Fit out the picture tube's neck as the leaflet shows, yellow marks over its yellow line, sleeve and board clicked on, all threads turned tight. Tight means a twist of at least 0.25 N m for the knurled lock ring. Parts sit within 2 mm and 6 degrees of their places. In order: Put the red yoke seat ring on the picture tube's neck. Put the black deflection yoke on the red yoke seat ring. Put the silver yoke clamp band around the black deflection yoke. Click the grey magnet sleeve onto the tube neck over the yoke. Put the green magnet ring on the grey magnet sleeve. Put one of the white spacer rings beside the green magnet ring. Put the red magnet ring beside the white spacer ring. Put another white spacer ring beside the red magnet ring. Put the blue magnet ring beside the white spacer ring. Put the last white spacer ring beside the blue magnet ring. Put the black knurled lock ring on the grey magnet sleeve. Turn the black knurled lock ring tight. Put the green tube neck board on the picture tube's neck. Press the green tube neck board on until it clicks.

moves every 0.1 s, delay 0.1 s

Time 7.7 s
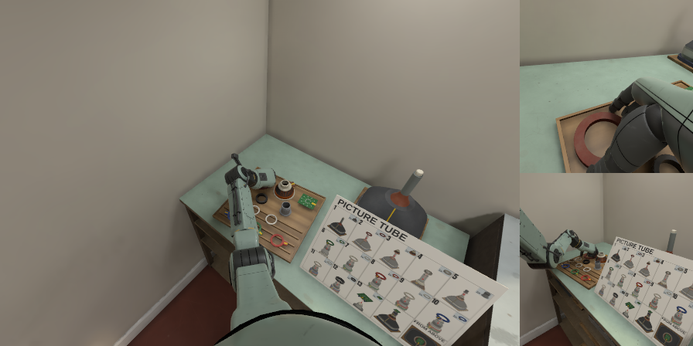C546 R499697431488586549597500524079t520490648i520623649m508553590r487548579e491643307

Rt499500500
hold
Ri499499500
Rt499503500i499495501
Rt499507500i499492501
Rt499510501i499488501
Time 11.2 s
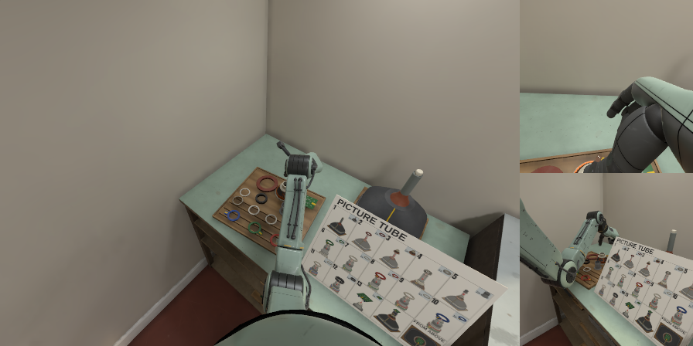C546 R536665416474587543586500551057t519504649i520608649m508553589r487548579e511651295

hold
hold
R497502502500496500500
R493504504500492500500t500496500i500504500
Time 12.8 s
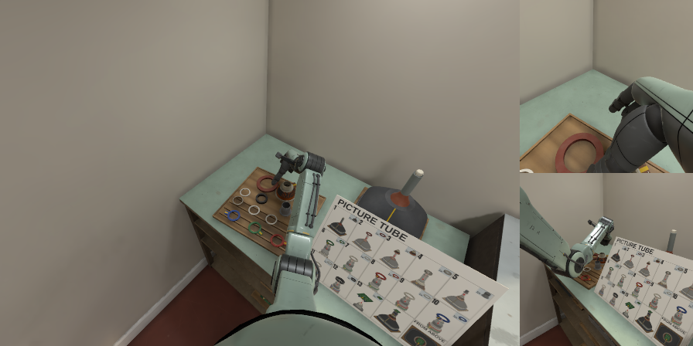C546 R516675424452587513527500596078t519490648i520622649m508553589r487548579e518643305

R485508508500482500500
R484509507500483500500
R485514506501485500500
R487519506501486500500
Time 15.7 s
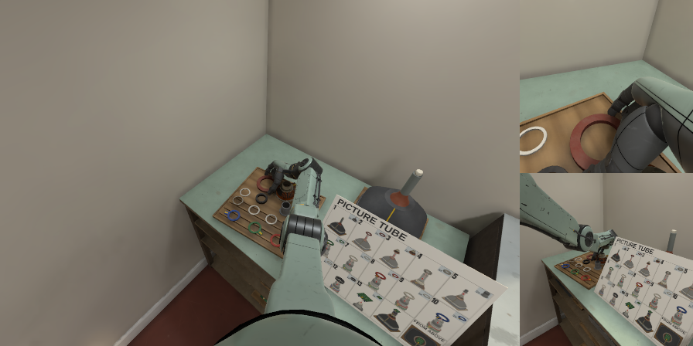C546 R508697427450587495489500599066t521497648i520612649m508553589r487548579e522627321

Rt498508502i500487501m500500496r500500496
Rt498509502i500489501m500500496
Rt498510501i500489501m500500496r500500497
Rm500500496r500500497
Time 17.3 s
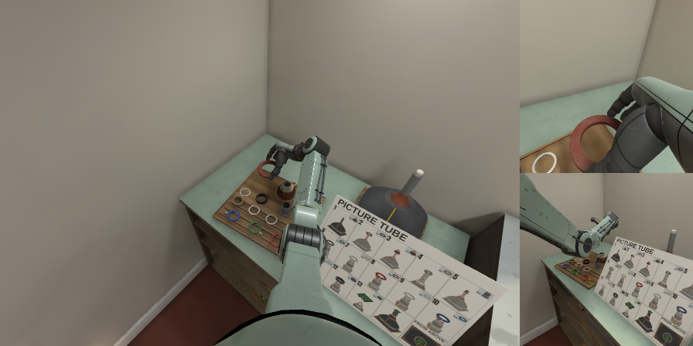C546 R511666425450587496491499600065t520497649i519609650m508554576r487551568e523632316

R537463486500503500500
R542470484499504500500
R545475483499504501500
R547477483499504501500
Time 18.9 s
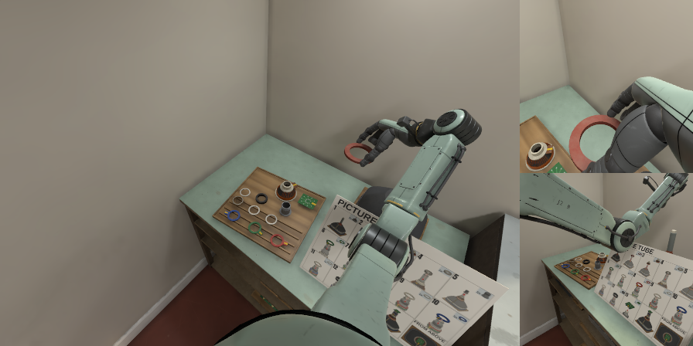C546 R588622396450586509518500598065t521497650i519609650m508554576r487551567e564615305

R549487481500505500500
R549491481500505500500
R550495481500505499500
R549499482500505499500
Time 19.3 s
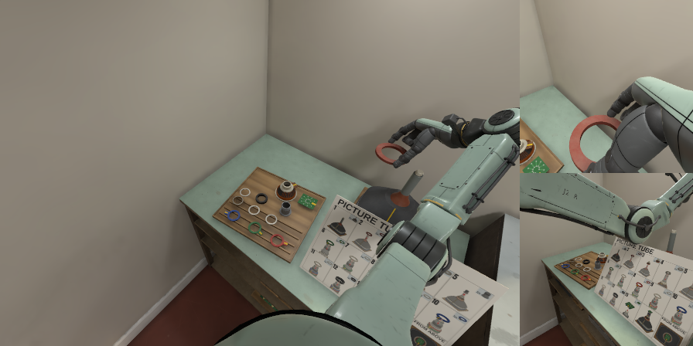C546 R610617387451586513525500597065t521497649i519609650m508554576r487551567e575605300

R546501482500505500500
R534507487500504499500
R519515493
R506514498500501499500
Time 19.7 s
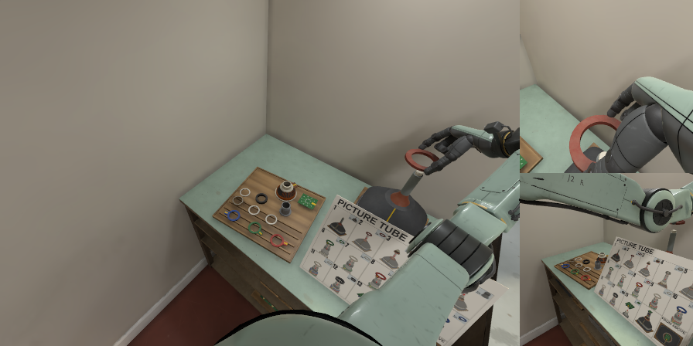C546 R627619381452586516531500595065t521497649i519609650m508554576r487551567e581598296

R501507500
R500501501
hold
hold
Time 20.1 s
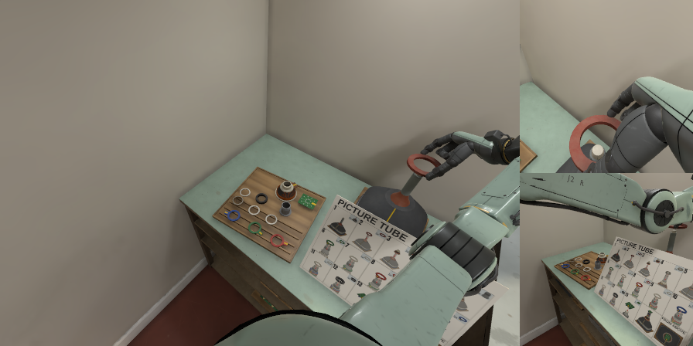C546 R628622380452586516532500595065t521497649i519609650m508554576r487551567e581599296

R499500500
R499502500
R498506499
R497510497
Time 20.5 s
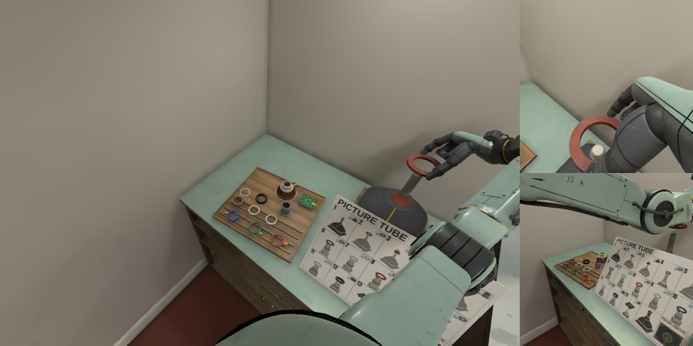C546 R628623380453587516532500595065t521497649i519609650m508554576r487551567e581600295

R497513497499500501500
R498517498
R499524499
R499530500
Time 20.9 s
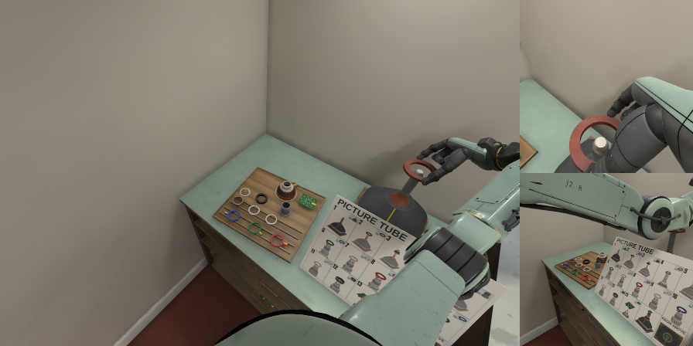C546 R627629379452586515532501595065t521497649i519609650m508554576r487551567e580605294

R500533500
R500533500
R500533500
R500533500
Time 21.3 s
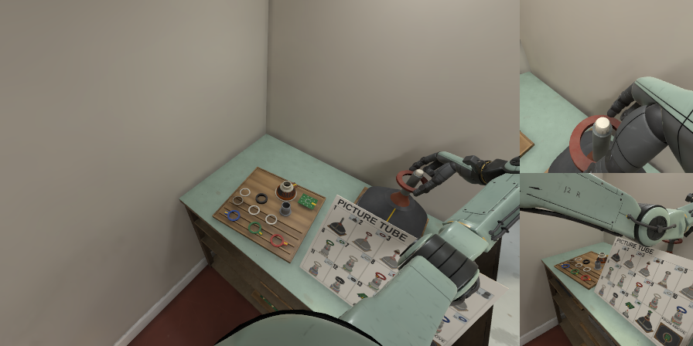C546 R627644379452586515531501595065t521497649i519609650m508554576r487551567e578608293

R500533500
R500531500
R500527499
R500521500
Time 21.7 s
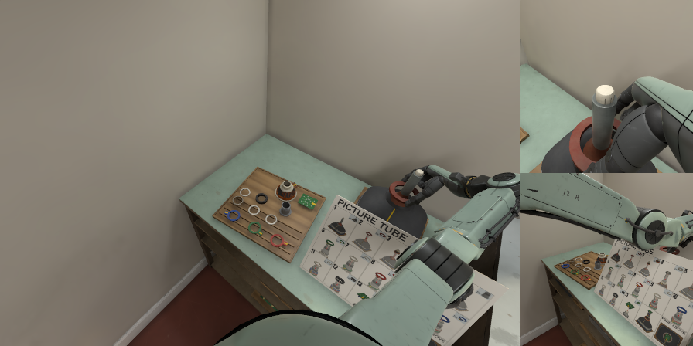C546 R627658379451586515531501595065t521497649i519609650m508554576r487551567e577610293

R500514500
R500508500
R500504500
hold
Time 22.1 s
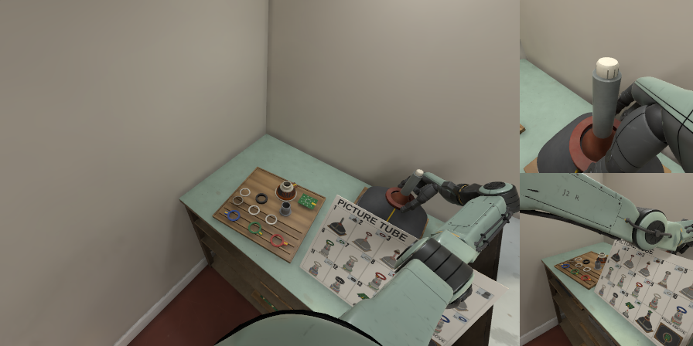C546 R627664379452586515531501595065t521497649i519609650m508554576r487551567e578610293

hold
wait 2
R499500500
Rt501510501
hold
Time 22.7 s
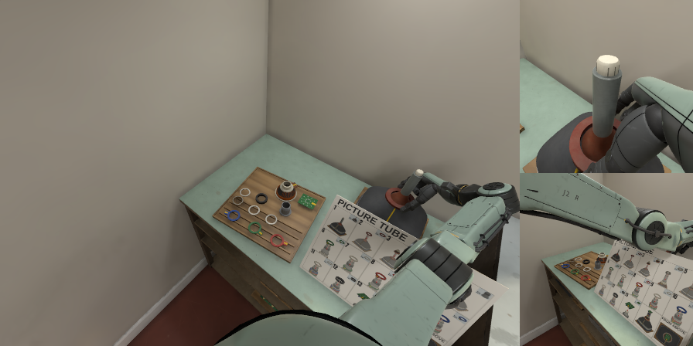C546 R627664379452586515532501595065t520497649i519609650m508554576r487551567e577610293

hold
Rt501506501i500493500
Rt500502500i500498500
Rt500499500i500501500
hold
Rt499499500i500501500
Rt500499500i500501500
Rt500497500i500504500
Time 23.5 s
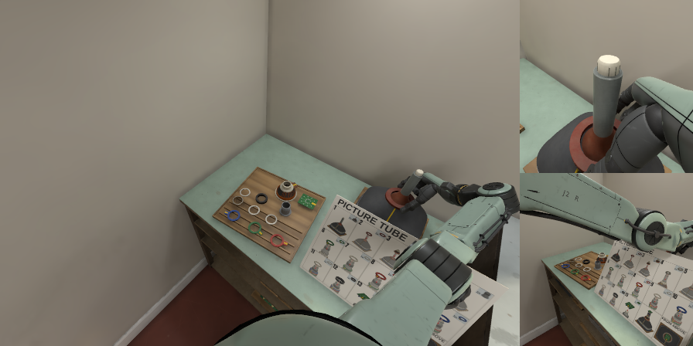C546 R627664379452586515532501595068t521495649i519611650m508554576r487551567e577610293

Rt500494499i501510500m500499505r500498504
Rt499494499m500498508r500497507
Ri500506499m500498509r500498509
Rt499499500m500500507r500499507
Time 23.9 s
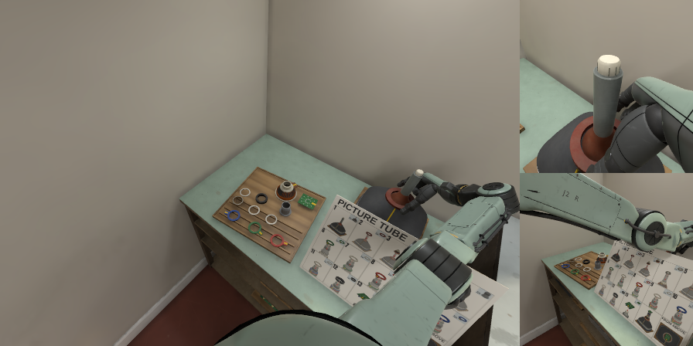C546 R627664379452586515532501595079t520489648i520621650m508552582r487549573e577610293

Rt500501501i500501500m500501506r500500505
hold
Rr500500502
Rt500501501
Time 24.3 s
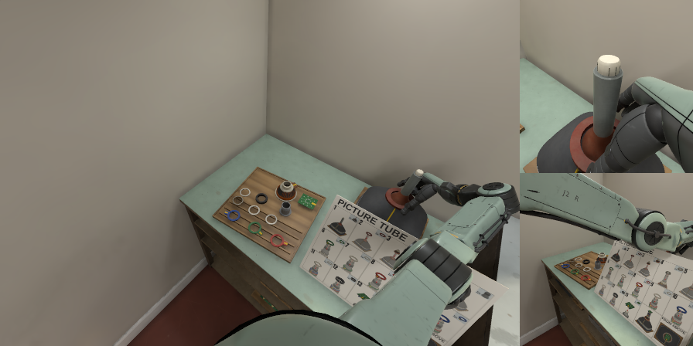C546 R627664379452586515532501595079t520489648i520622649m508553589r487549579e577610293

hold
hold
R500489500
R500476500
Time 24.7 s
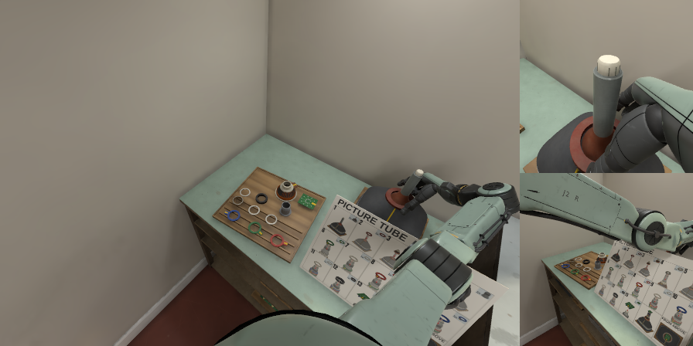C546 R627662379452586515532501595078t520490648i520622649m508553589r487548580e577610293

R500463500
R499455500
R499450500
R498450501500499500500
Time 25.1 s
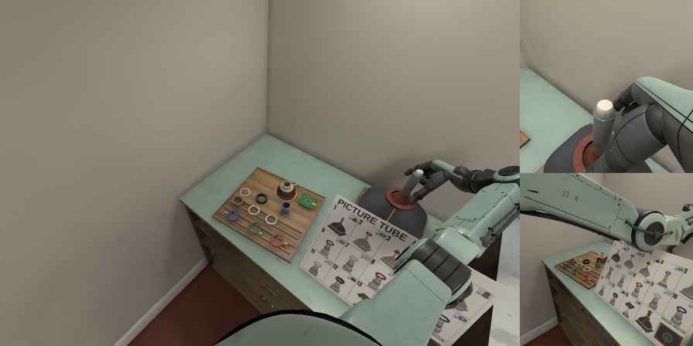C546 R627644379452587516532500595078t520490648i520622649m508553589r487548580e578609293

R492453503500496500500
R483462506499492498500
R472483510499488496500
R465503513499484496500
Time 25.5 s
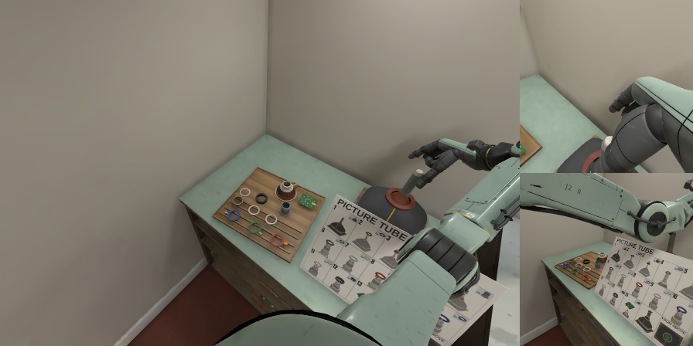C546 R620628382455589510522500598078t520490648i520622649m508553589r487548580e577605298

R462515515499483496500
R462516514499483495500
R463515512500483495500
R465514511501485495500
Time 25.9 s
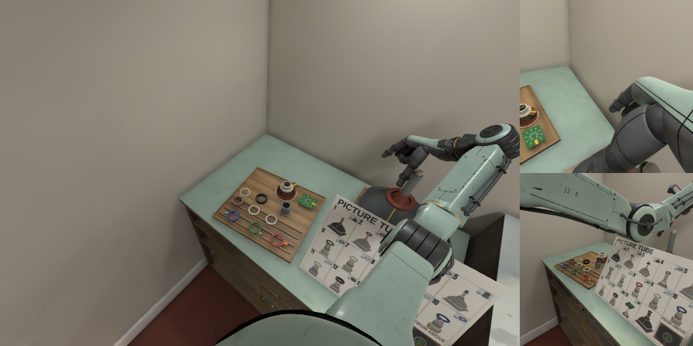C546 R603635387460592498496500600078t520490648i520622649m508553589r487548580e570608304

R472511510501488496500
R481508507500491498500
R491504503
R497501500500499500500
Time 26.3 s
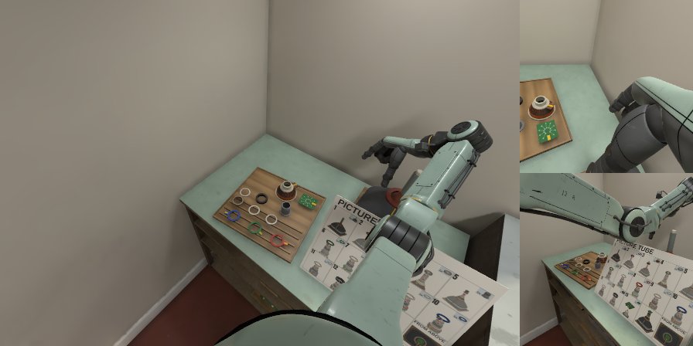C546 R595639390465593493482500598078t520490648i520622649m508553589r487548580e566610307

hold
R500500500
hold
Ri502500500m500500505
Rt500499500i505502500m499506527
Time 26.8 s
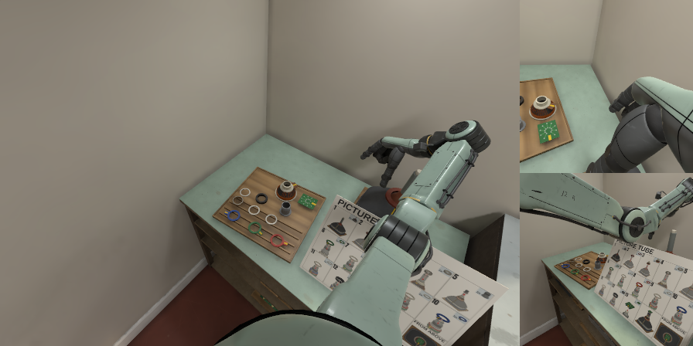C546 R595639390465593493482500598078t520490648i520622649m508552590r487548580e566610307

Rt500498499i508503500m498533551
Rt500497499i508503500m498563552
Ri506501500m499559533
Rm503538510
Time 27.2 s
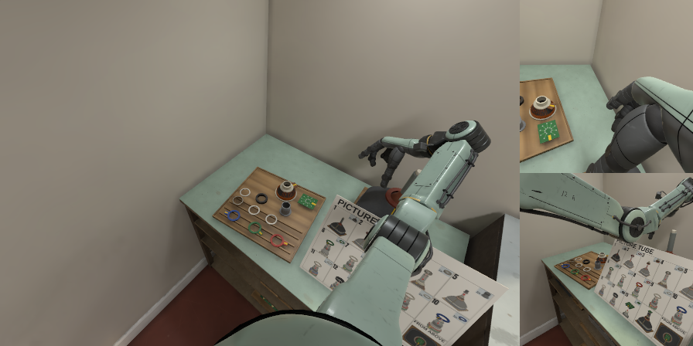C546 R595639390465593493482500598109t520487648i529625649m505607650r487548580e566610307

Rm503519500
hold
hold
R489500504500496499500t500508501i500496501m500495499
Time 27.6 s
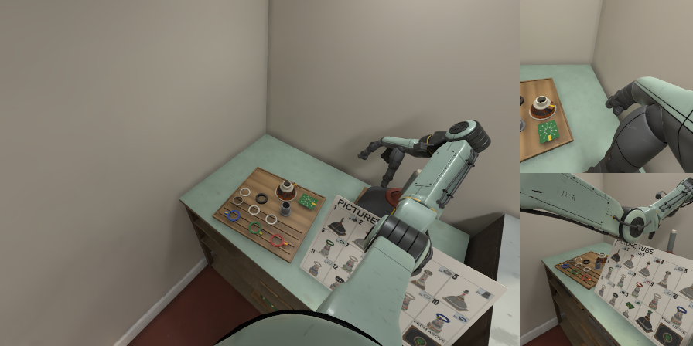C546 R595639390465593493482500598115t520487647i531626649m508626650r487548580e566610307

R477500508501491497500t500511501i500493501m500491500
R464500512501487495500t500513501i500491501m500488500
R455500514501484495500t499511500i500490500m500489500
R453503516502483495500t499511500i500490500m500489500
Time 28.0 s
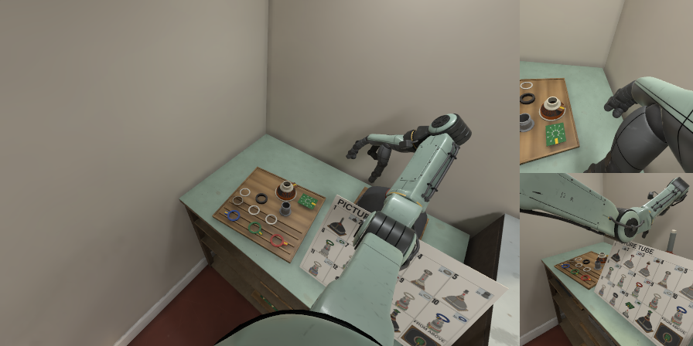C546 R581639395473596489465500594094t520501649i530615650m508613650r487548580e559612312

R454507515503482495500t500511500i500490500m500489500
R456512514503482495500t500511500i500490500m500489500
R457516513503482495500t500512500i500490500m500489500
R459521513504482496500t500509500i500490500m500489500
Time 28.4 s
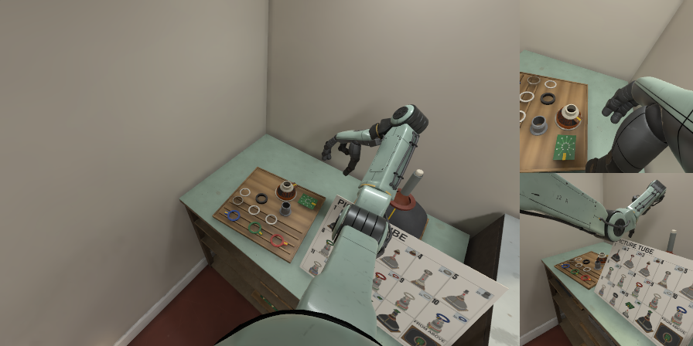C546 R562644401484598487441501580067t519515649i530602650m508599650r487548580e549614318

R461524512504482496500t500503500i500490500m500495500
R462528511505482496500t500501500i500496500m500496500
R463531511505482496500t500502500i500496500
R464534511505482497500m500497500r500500499
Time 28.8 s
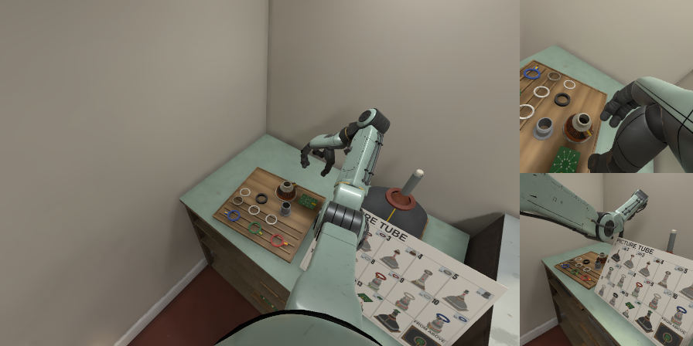C546 R545656407494599491421501561055t519519649i530594650m508592650r487548580e539616322

R465533511505483497500t500499500m500499500r499500500
R466532510506483497500t500501500r500500501
R468530509506484498500r500500501
R476527506504488499500t500501500
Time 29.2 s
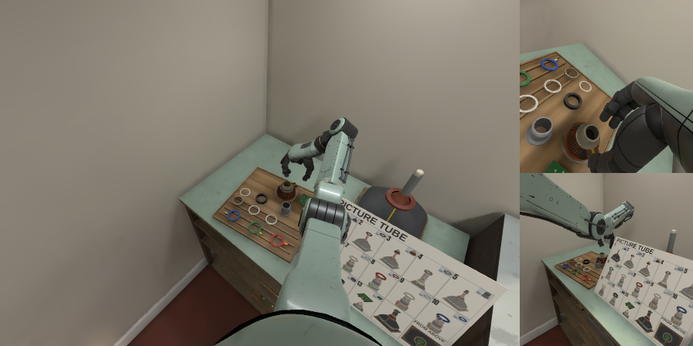C546 R531671411499600498408500538052t519520649i530592650m508591650r486548580e532616325

R486521504503493499500
R495511502
hold
hold
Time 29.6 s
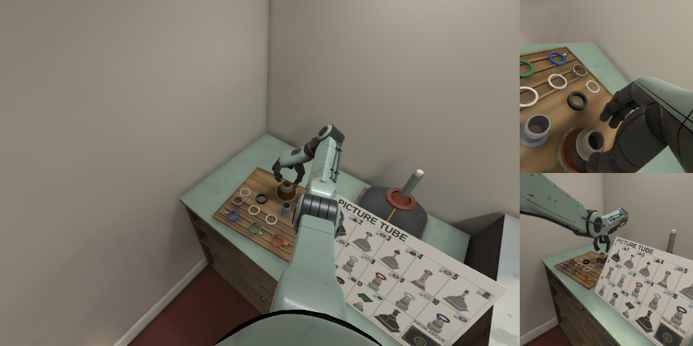C546 R527677413500600500405500532052t519521649i530592650m508591650r486548580e530615327

hold
hold
R499507501500499500500
R499513501
R499513501
